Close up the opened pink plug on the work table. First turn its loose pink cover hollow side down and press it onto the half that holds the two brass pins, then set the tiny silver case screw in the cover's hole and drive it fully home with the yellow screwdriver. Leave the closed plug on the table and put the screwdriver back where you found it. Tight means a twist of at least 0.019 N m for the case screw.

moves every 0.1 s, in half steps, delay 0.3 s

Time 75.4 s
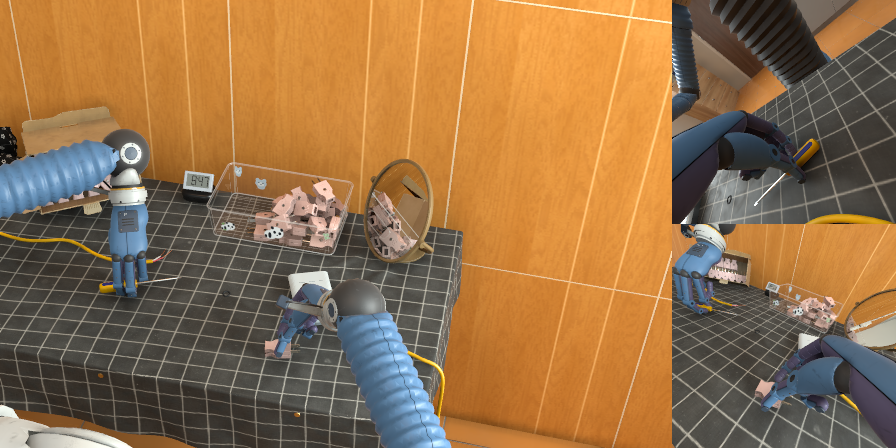C539 R490823571450587502504500600013t515519645i515561642m506533583r492523571e551795430 L419827608499600502484498599016t515476644i523443642m506447642r491468571e320771562

hold
Lr500499497
Lm500512495r500499497
L499484497
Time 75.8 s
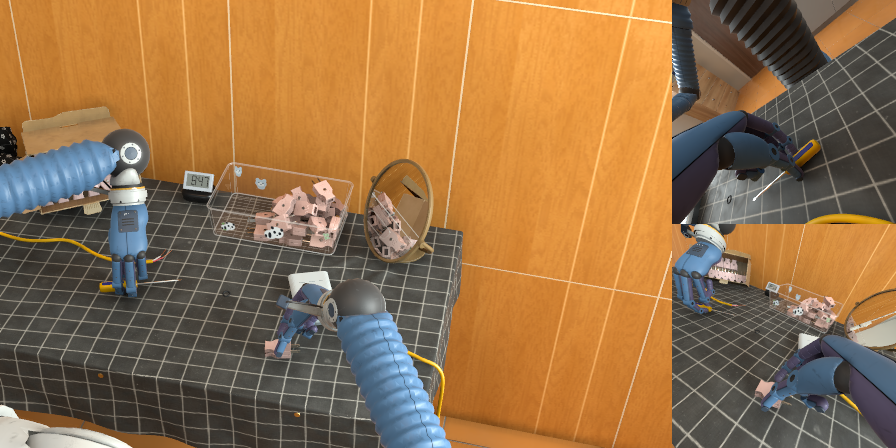C539 R490823571450587502504500600013t515519645i515561642m506533583r492523571e551795430 L419827608499600502484498599011t514472644i524445642m506447641r491468565e320771562

L502458496r500499497
L516448481500502500500e510482507
L539464454500506500500t504473498i496516494r500499497e524490505
L560484433498510499500
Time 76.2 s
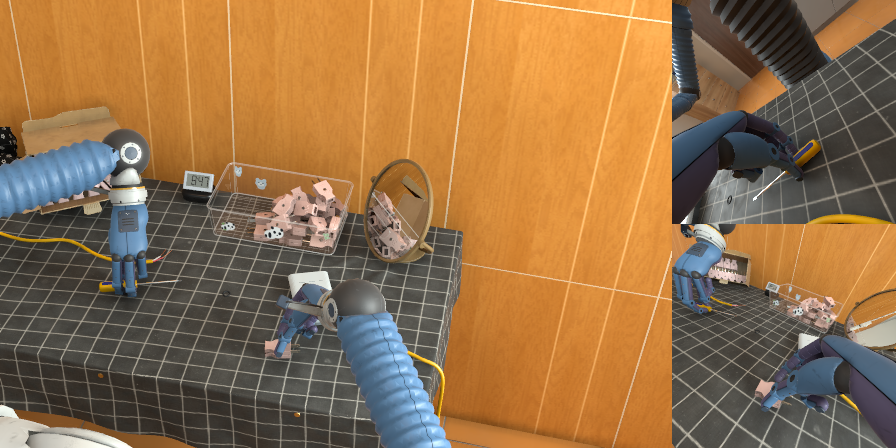C539 R490823571450587502504500600013t515519645i515561642m506533583r492523571e551795430 L419827607499600502484498599011t514472644i525445642m506447642r491467561e320770562

L567490428498512499500i496516493m499513493r500498499
L568492426498512499500
L566492425498512499500e550492501
L568494426498512499500e547458513
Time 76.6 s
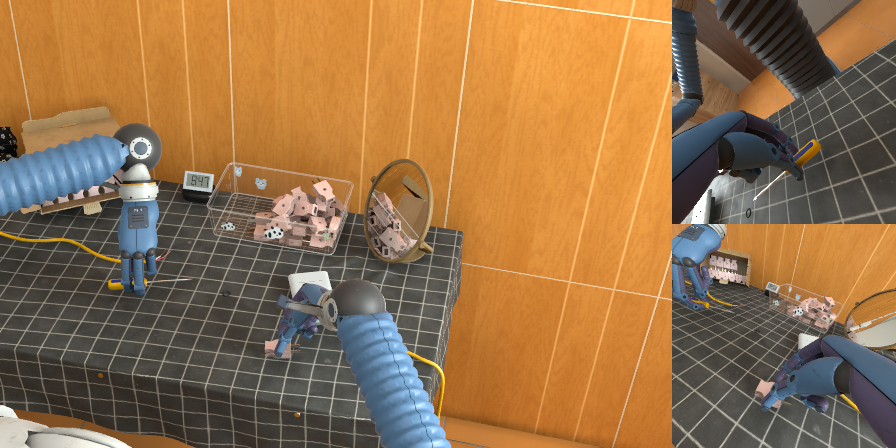C539 R490823571450587502504500600013t515519645i515561642m506533583r492523571e551795430 L427820599499600502488498599011t514472645i525445643m507447642r491465558e323769563

L565492427498512499500e550452515
L565498436498510499500e559480501
L565506451498506499500e566502491
L565514471498504499500
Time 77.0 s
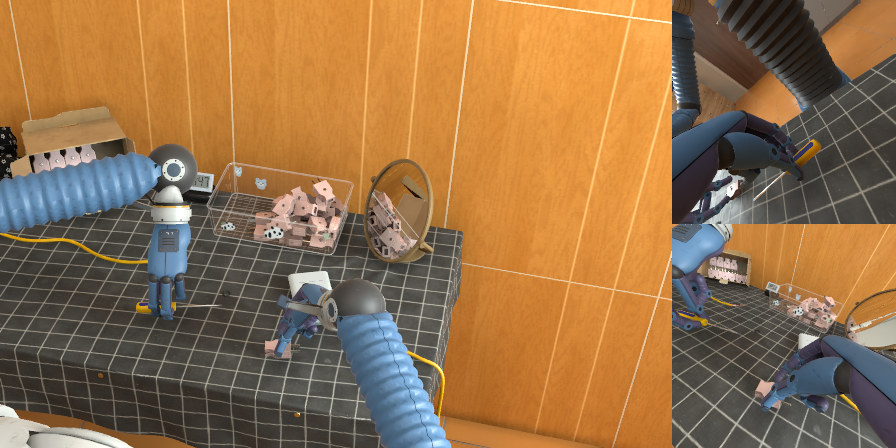C539 R490823571450587502504500600013t515519645i515561642m506533583r492523571e551795430 L441819584500600501497499600011t514472645i524445643m507447642r491464558e332766563

L559522488
L542520495
L519508498t505473497m499512494
hold
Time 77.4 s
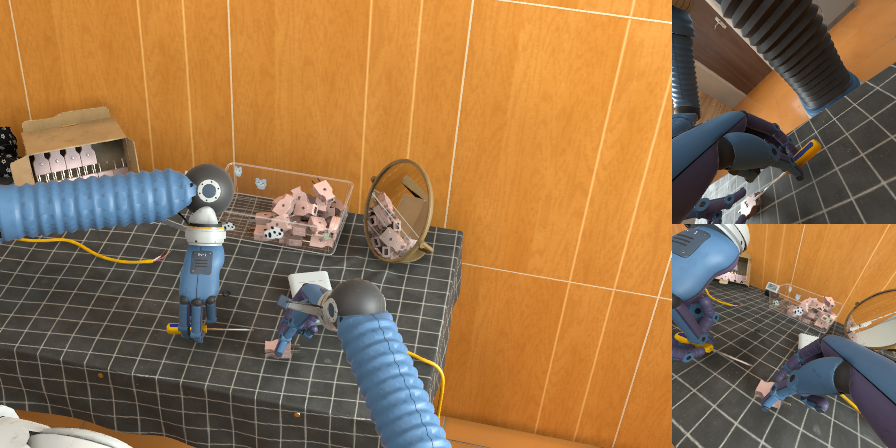C539 R490823571450587502504500600013t515519645i515561642m506533583r492523571e551795430 L456821574499600500503500600011t514472645i524445643m507447642r491464558e344764563

hold
hold
hold
R494496504 L510496498502500501500
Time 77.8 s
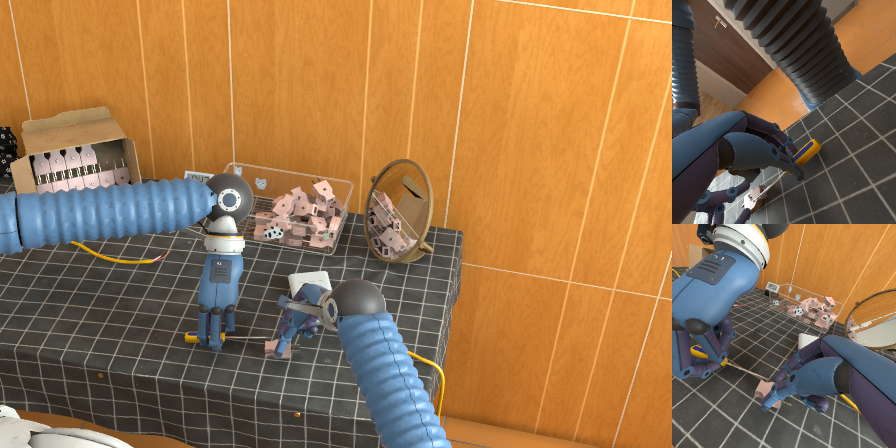C539 R490823571450587502504500600013t515519645i515561642m506533583r492523571e551795430 L461824573499600500503500600011t515472645i524445643m507448642r491464558e350765561

R487496509498500499500 L521496497501500503500
R485498513 L529496496
R488498512 L528496498501502503500
R494496508 L523496498501502503500
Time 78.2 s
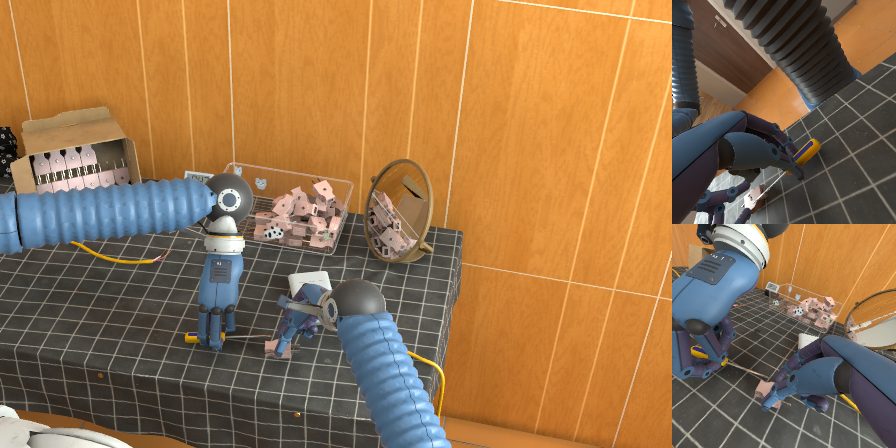C539 R490823571450587502504500600013t515519645i515561642m506533583r492523571e551795430 L462824573499600500503500600011t515472645i524445643m507448642r491464558e351765561

R497496505 L521496497e539490492
L518496500e533484496
R500496500 L518494500e532480497
L516496499500500500500e532482497
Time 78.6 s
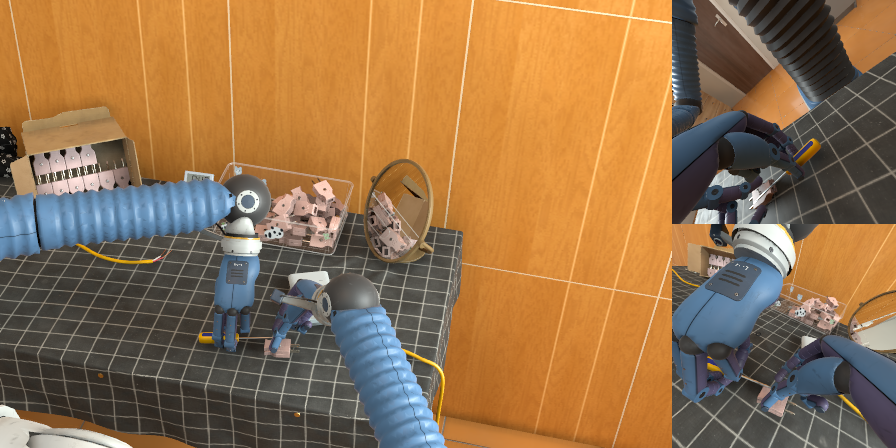C539 R488823574450587501504501600013t515519645i515561642m506533583r492523571e549796433 L468824573497600500504500600011t515472645i524445643m507448642r491464558e359764559

R503496499 L514498498e530484497
L516496499
L516494499502500501500
R497496496 L516496499
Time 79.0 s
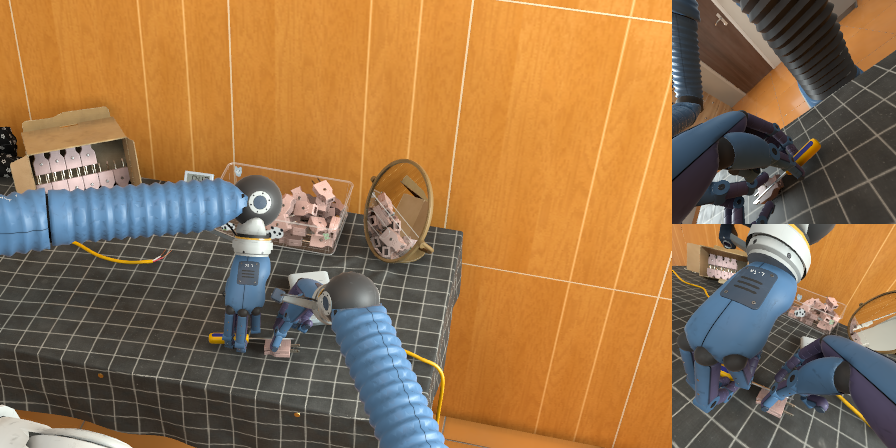C539 R488823574450587501504501600013t515519645i515561642m506533583r492523571e549796434 L472824573497600500504500600011t515472645i524445643m507448642r491464558e363760559

R496496494 L513498500
R501496489 L508496497
R506496487
R510496489 L498496499
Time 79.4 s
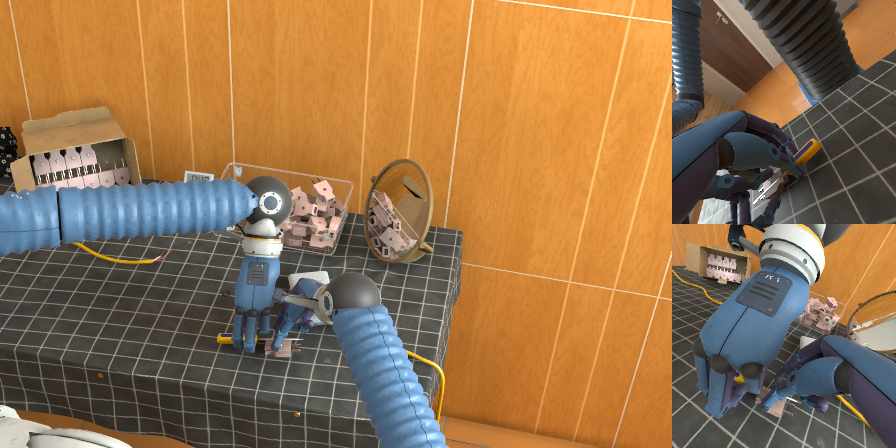C539 R488823574450587501504501600013t515519645i515561642m506533583r492523571e549796434 L476824573496600501504500600011t515472645i524445643m507448642r491464558e368758558

R511496494
R508496497 Lt503473497m499510495
hold
hold
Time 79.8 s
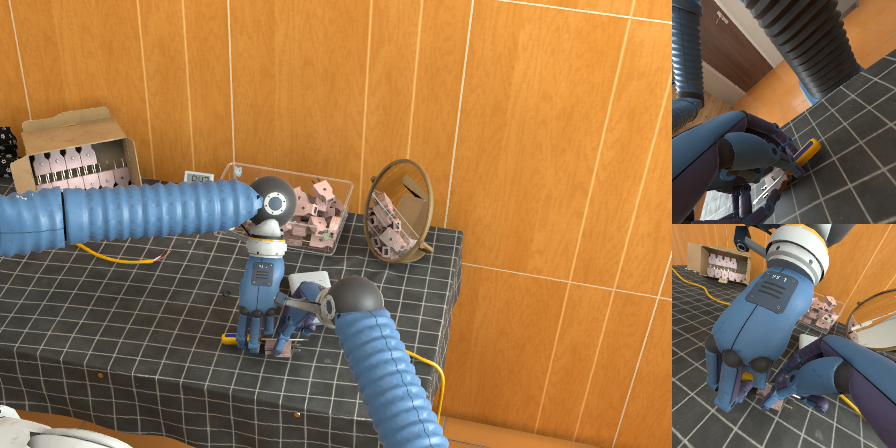C539 R489823572450587501504501600013t515519645i515561642m506533583r492523571e550795431 L477824573496600501504499600011t515472645i524445643m507448642r491464558e369758558

hold
R496494503502500501500 L496496503499504502500
R496494505 L495496506496506503500
hold
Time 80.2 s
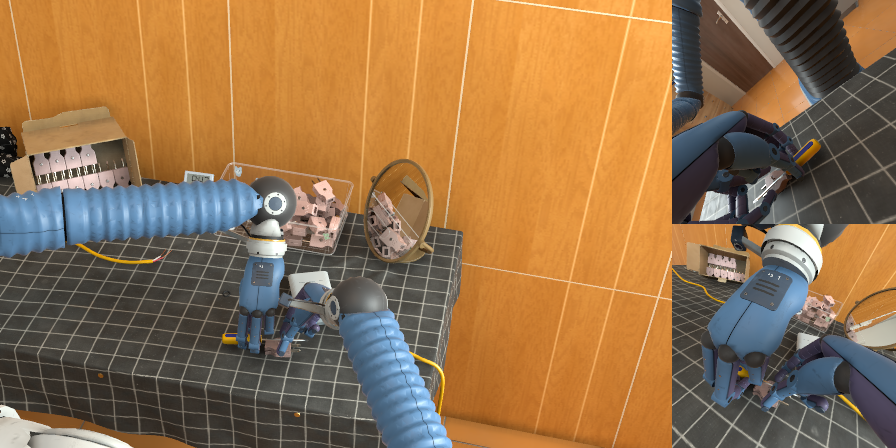C539 R491823572450587501504501600013t515519645i515561642m506533583r492523571e551795431 L477824573496600501504499600011t515472645i524445643m506448642r491464558e369758558

R498496504 L497500501501502503500
R498496504 L499500497
R498496504 L499500497
R498496504
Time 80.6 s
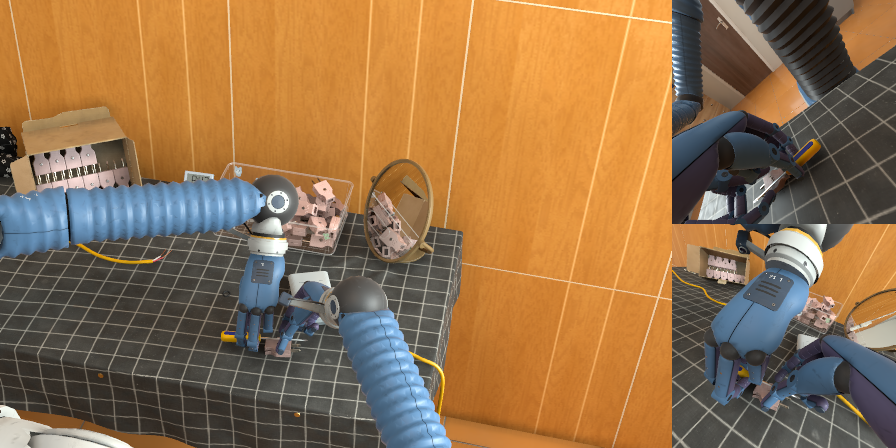C539 R490823573450586502504500600013t515519645i515561642m506533583r492523571e551795431 L477824574494600499506501600011t515472645i524445643m506448642r491464558e371758557

R498496504
hold
R499496502
R498496504
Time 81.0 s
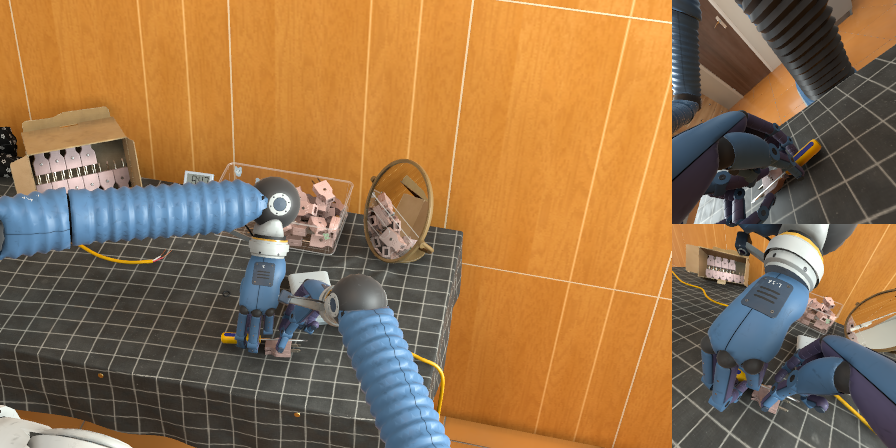C539 R490823574450586502504500600013t515519645i515561642m506533583r492523571e550796432 L477825574494600500507500600011t515472645i524445643m506448642r491464558e372758557

hold
R497494501
R497494501
L498496499
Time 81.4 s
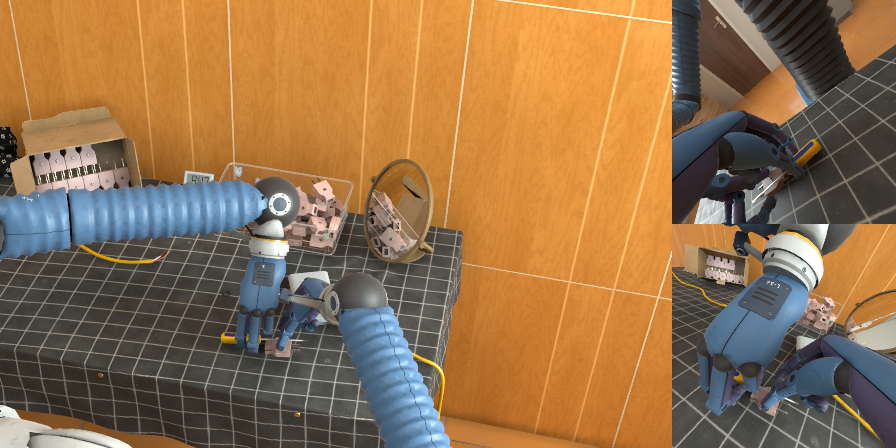C539 R490823575450586502504500600013t515519645i515561642m506533583r492523571e550796433 L477825574494600500507500600011t515472645i524445643m506448642r491464558e372758557

hold
hold
R498496499501502498500
R497494501
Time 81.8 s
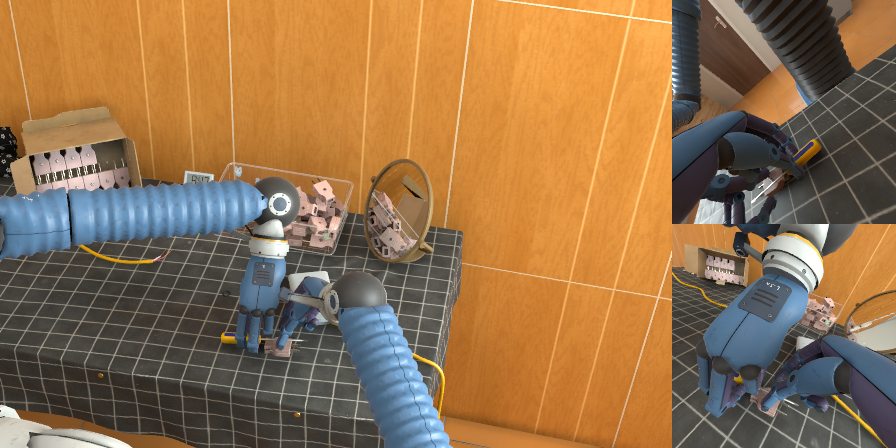C539 R490823575450586502504500600013t515519645i515561642m506533583r492523571e550796434 L477825574494600500507500600011t515472645i524445643m506448642r491464558e372758557

hold
R496494503
hold
R497494501
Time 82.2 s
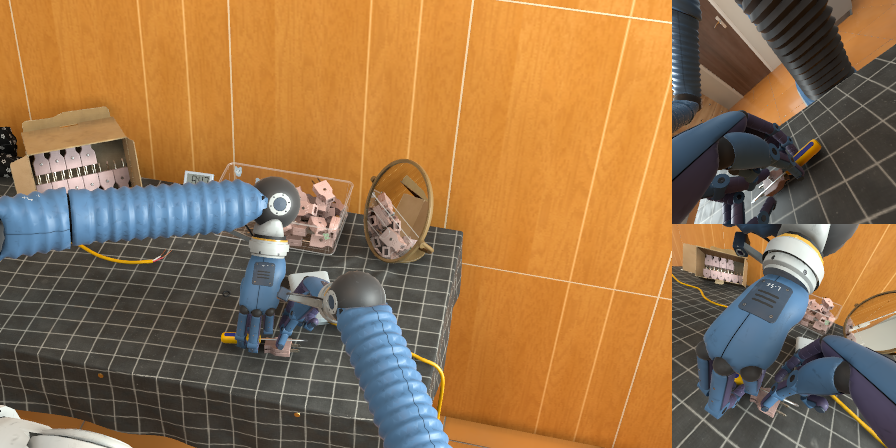C539 R490822575450587503505500600013t515519645i515561642m506533583r492523571e550796434 L477825574494600500507500600011t515472645i524445643m506448642r491464558e372758557

hold
hold
hold
hold
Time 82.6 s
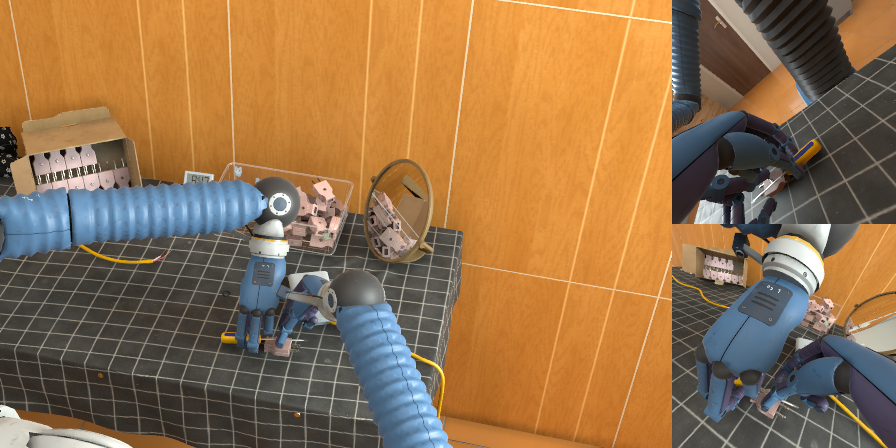C539 R490822576450587503505500600013t515519645i515561642m506533583r492523571e550796434 L477825574494600500507500600011t515472645i524445643m506448642r491464558e372758557

R497496501500498500500 L498496499499502497500
L497496501499506493500
L496496505500512491500
R497494501 L497496507501518494500
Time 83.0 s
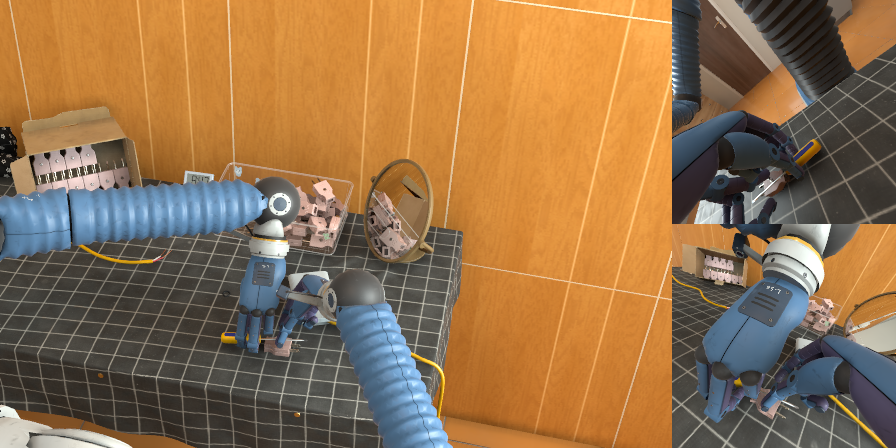C539 R490822576450587502505500600013t515519645i515561642m506533583r492523571e550796434 L477825574494600500507500600011t515472645i524445643m506448642r491464558e372758557

L499494511500522496500
L503494512499526497500
R499496502 L503496512500528500500e547482485
R499494502 L502496510502528501500e549480485
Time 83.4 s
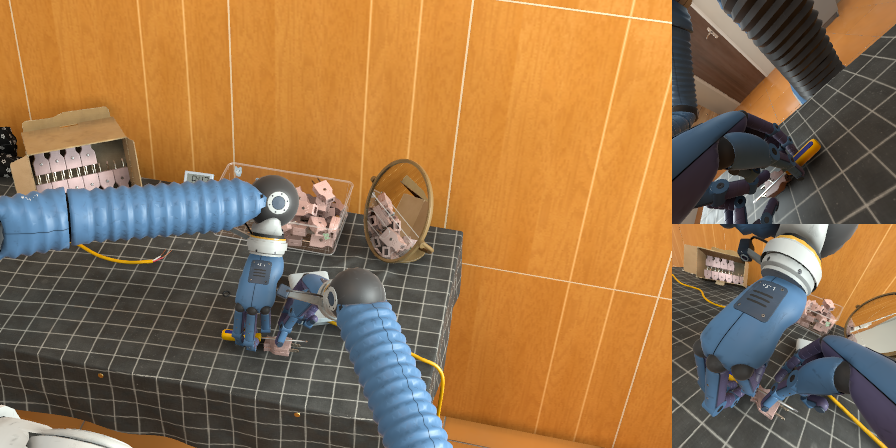C539 R490822576450587502504500600013t515519645i515561642m506533583r492523571e549796435 L477825575499600500517500599011t515472645i524445643m506448642r491464558e371758557

R497494501 L502496510502528501500
L502494510500528500500t502473497i496517492m499509496
L502496505500518500500
R498496499
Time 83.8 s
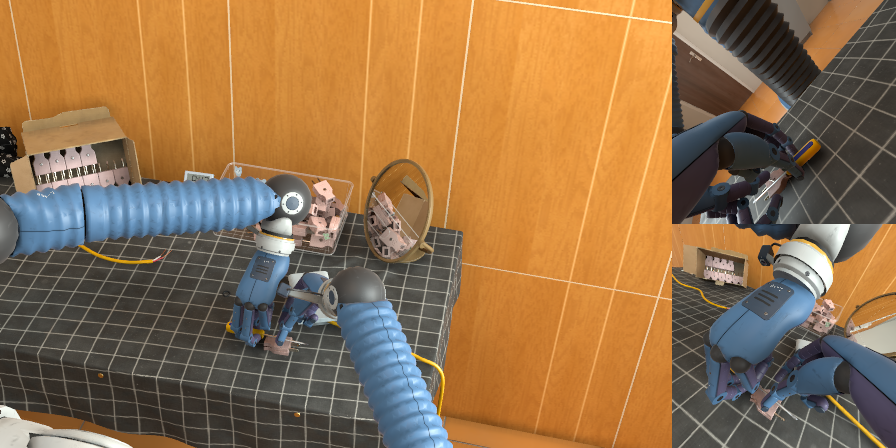C539 R490822577450587502504500600013t515519645i515561642m506533583r492523571e549796435 L478825578499600500537500593011t515472645i524445643m506448642r491464558e378755555

hold
hold
R497496496 L496494498502500501500
R496498494 L496494500503502499500
R497498492 L496494503502504501500
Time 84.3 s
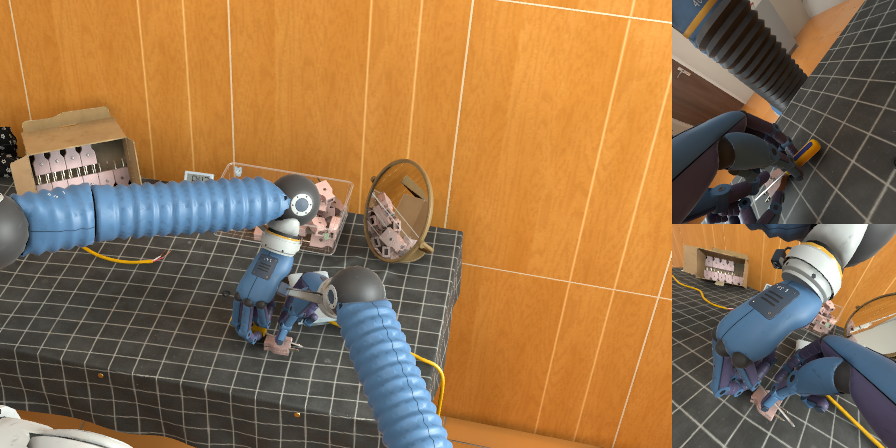C539 R490822577450587502504500600013t515519645i515561642m506533583r492523571e549796436 L478825579499600500546501589011t514472645i524445643m506447642r491464558e382753553

R495500491 L496494505
R495500491 L497494501501502503500
R497502492 L498496499503500504500
L499496497505500504500t505473497m500510495
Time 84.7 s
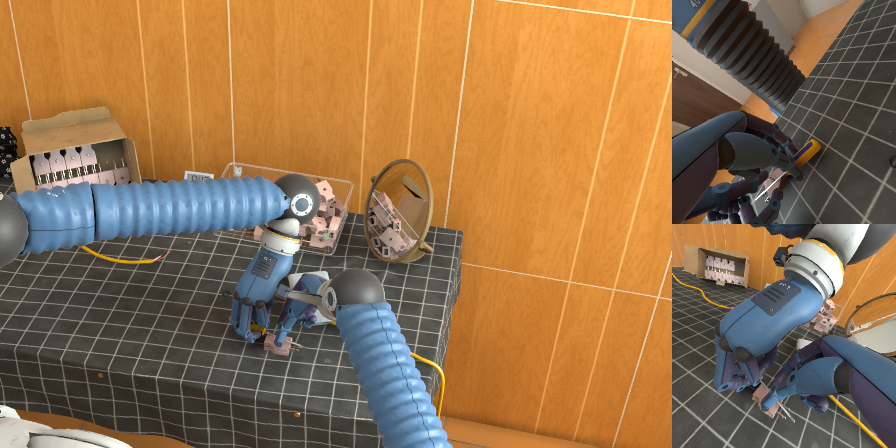C539 R490822576450587502504500600013t515519645i515561642m506533583r492523571e549796435 L478824580499600501548500588011t514472645i524445643m506447642r491464558e382752553

R498500499 L499498497504500506500
L499498497502500505500
R497498501 L502500496503500504500
hold
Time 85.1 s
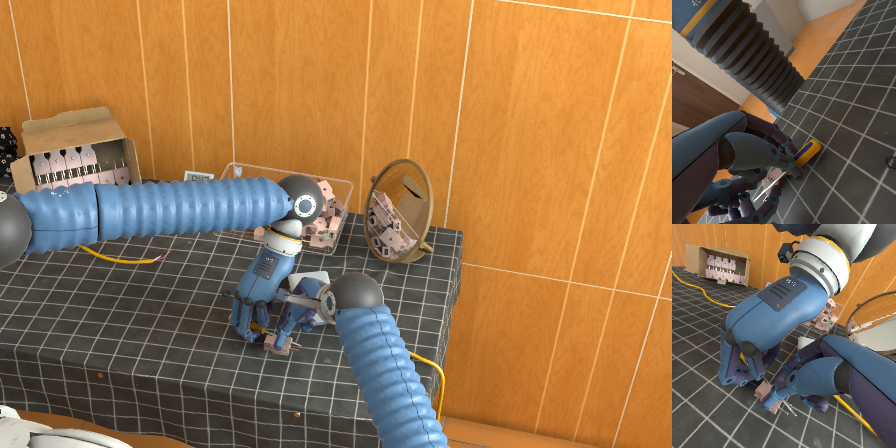C539 R489823575450587502504500600013t515519645i515561642m506533583r492523571e550796433 L478824580496600503548499588011t514472645i524445643m506448642r491464558e384752553

hold
hold
hold
hold
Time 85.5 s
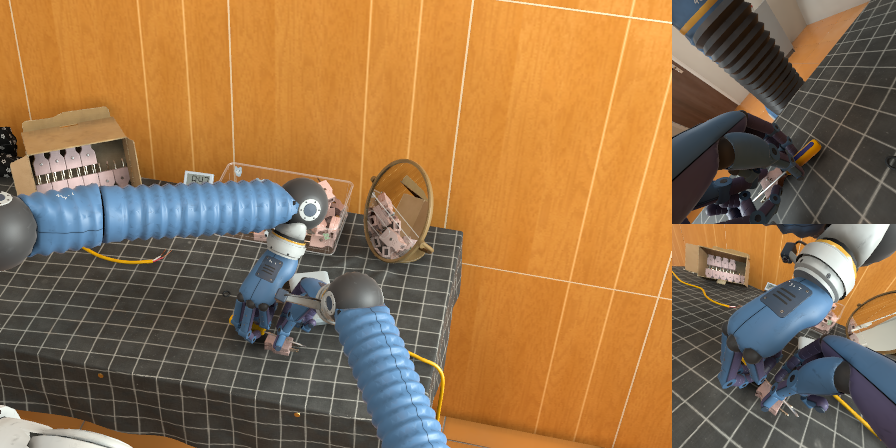C539 R489823575450587502504500600013t515519645i515561642m506533583r492523571e549796434 L478825580494600504548500588011t515472645i524445643m506448642r491464558e386752552

hold
hold
hold
hold
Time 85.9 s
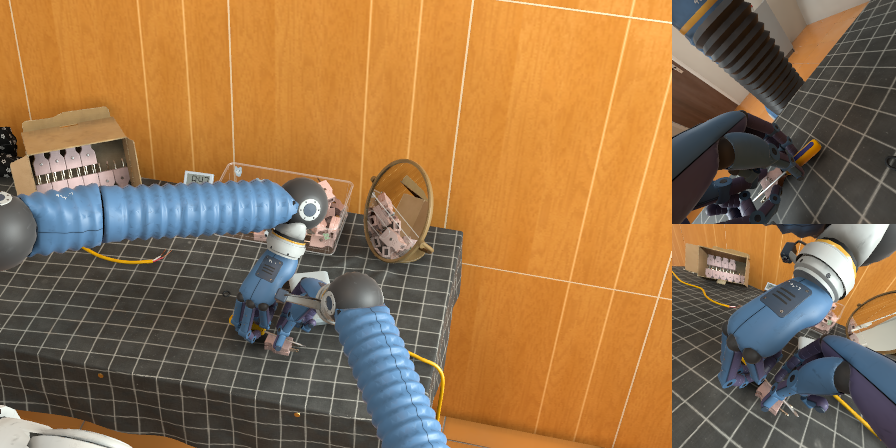C539 R489823575450587502504500600013t515519645i515561642m506533583r492523571e549796434 L478825580494600504548499588011t515472645i524445643m506448642r491464558e386752552

hold
hold
hold
hold
